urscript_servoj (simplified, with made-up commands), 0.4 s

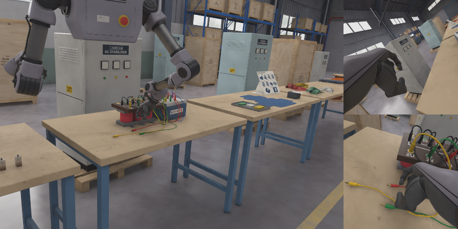R joints -41 25 111 38 -38 7, 213 -313 79, -14 34 -93, 99 -1 -15, 10, tips 15 29 108, 22 64 110, 5 43 75, -11 40 66, -27 38 59. L joints -3 13 113 63 -51 -45, 510 173 283, 42 -43 -80, -62 51 -60, 10, tips 15 -29 108, 22 -64 109, 5 -44 74, -11 -40 66, -27 -37 60. Torso joints 710. Base. Camera -1198 455 552, 79 -56 -26, -56 -83 7
right: servoj([-0.7165, 0.4388, 1.9413, 0.6591, -0.6598, 0.1207])
right: rq_move(228)
right: set_thumb([0.015, 0.029, 0.108])
right: set_index([0.022, 0.064, 0.110])
right: set_middle([0.005, 0.043, 0.075])
right: set_ring([-0.011, 0.040, 0.066])
right: set_little([-0.027, 0.038, 0.059])
left: servoj([-0.0521, 0.2299, 1.9665, 1.0920, -0.8827, -0.7806])
left: rq_move(229)
left: set_thumb([0.015, -0.029, 0.108])
left: set_index([0.022, -0.064, 0.109])
left: set_middle([0.005, -0.044, 0.074])
left: set_ring([-0.011, -0.040, 0.066])
left: set_little([-0.027, -0.037, 0.060])
set_torso([0.710])
set_base([0.000, 0.000, 0.0000])

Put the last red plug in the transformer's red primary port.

right: servoj([-0.5240, 0.4440, 1.6601, 1.1133, -0.6767, -0.3090])
right: rq_move(229)
right: set_thumb([0.016, 0.028, 0.108])
right: set_ring([-0.011, 0.040, 0.067])
left: servoj([-0.0525, 0.2312, 1.9662, 1.0943, -0.8824, -0.7810])
left: set_index([0.022, -0.063, 0.110])
left: set_ring([-0.011, -0.040, 0.067])
left: set_little([-0.028, -0.037, 0.060])
set_base([0.000, 0.000, -0.0001])
